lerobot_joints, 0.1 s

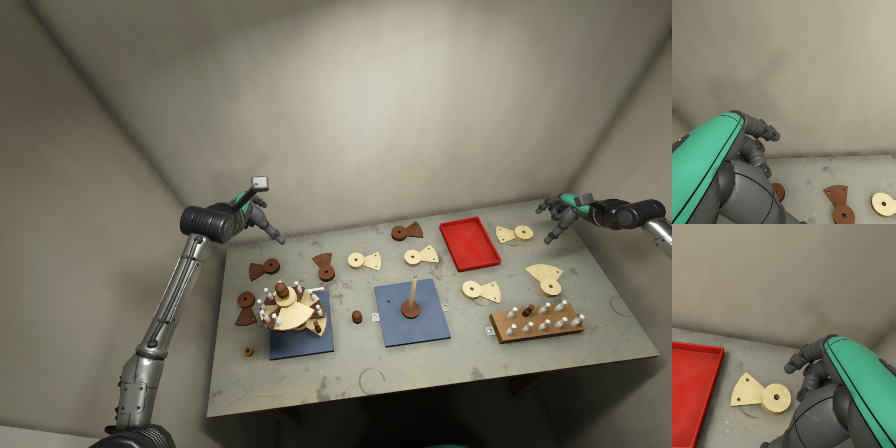R joints 79 65 -69 75 87 -50 30, 640 -387 984, 10 40 -91, 97 -25 0, 59, tips 15 -6 125, 15 93 126, 6 43 75, -10 40 66, -21 39 60. L joints 131 56 -110 80 96 -60 53, 635 298 1182, 15 -40 -91, -94 -34 0, 72, tips 15 12 123, 15 -105 124, 6 -43 74, -10 -40 66, -22 -39 60. Torso joints 259. Base. Camera 158 139 1741, 62 2 -79, -11 -99 -12
{"right_j1.pos": 79.0, "right_j2.pos": 64.6, "right_j3.pos": -69.5, "right_j4.pos": 74.8, "right_j5.pos": 86.6, "right_j6.pos": -49.9, "right_j7.pos": 29.9, "right_grip.pos": 62, "right_thumb_x.pos": 15.3, "right_thumb_y.pos": -5.8, "right_thumb_z.pos": 124.5, "right_index_x.pos": 15.2, "right_index_y.pos": 93.1, "right_index_z.pos": 125.7, "right_middle_x.pos": 5.9, "right_middle_y.pos": 43.4, "right_middle_z.pos": 74.6, "right_ring_x.pos": -10.2, "right_ring_y.pos": 39.8, "right_ring_z.pos": 66.2, "right_little_x.pos": -21.5, "right_little_y.pos": 39.1, "right_little_z.pos": 59.7, "left_j1.pos": 130.6, "left_j2.pos": 56.4, "left_j3.pos": -109.9, "left_j4.pos": 80.5, "left_j5.pos": 96.1, "left_j6.pos": -59.7, "left_j7.pos": 52.8, "left_grip.pos": 75, "left_thumb_x.pos": 15.1, "left_thumb_y.pos": 12.3, "left_thumb_z.pos": 123.0, "left_index_x.pos": 15.1, "left_index_y.pos": -105.4, "left_index_z.pos": 123.7, "left_middle_x.pos": 6.0, "left_middle_y.pos": -43.3, "left_middle_z.pos": 74.4, "left_ring_x.pos": -10.4, "left_ring_y.pos": -39.9, "left_ring_z.pos": 65.9, "left_little_x.pos": -21.7, "left_little_y.pos": -38.9, "left_little_z.pos": 60.2, "t1.pos": 259.3, "forward.pos": 0.0, "left.pos": 0.0, "turn_left.pos": 0.0}

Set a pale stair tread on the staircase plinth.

{"right_j1.pos": 77.6, "right_j2.pos": 57.6, "right_j3.pos": -71.5, "right_j4.pos": 63.4, "right_j5.pos": 89.3, "right_j6.pos": -45.6, "right_j7.pos": 23.4, "right_grip.pos": 47, "right_thumb_x.pos": 15.3, "right_thumb_y.pos": 5.5, "right_thumb_z.pos": 124.4, "right_index_x.pos": 15.1, "right_index_y.pos": 86.4, "right_index_z.pos": 125.4, "right_middle_x.pos": 6.0, "right_middle_y.pos": 43.4, "right_middle_z.pos": 74.5, "right_ring_x.pos": -10.3, "right_ring_y.pos": 40.2, "right_ring_z.pos": 66.0, "right_little_x.pos": -20.9, "right_little_y.pos": 39.1, "right_little_z.pos": 60.1, "left_j1.pos": 130.4, "left_j2.pos": 56.4, "left_j3.pos": -110.0, "left_j4.pos": 80.5, "left_j5.pos": 96.1, "left_j6.pos": -59.5, "left_j7.pos": 52.8, "left_grip.pos": 75, "left_thumb_x.pos": 15.1, "left_thumb_y.pos": 12.0, "left_thumb_z.pos": 123.1, "left_index_x.pos": 15.0, "left_index_y.pos": -105.7, "left_index_z.pos": 124.2, "left_middle_x.pos": 6.3, "left_middle_y.pos": -43.9, "left_middle_z.pos": 74.4, "left_ring_x.pos": -10.5, "left_ring_y.pos": -39.9, "left_ring_z.pos": 65.9, "left_little_x.pos": -21.2, "left_little_y.pos": -39.0, "left_little_z.pos": 60.1, "t1.pos": 260.5, "forward.pos": 0.1, "left.pos": -0.1, "turn_left.pos": 0.0}
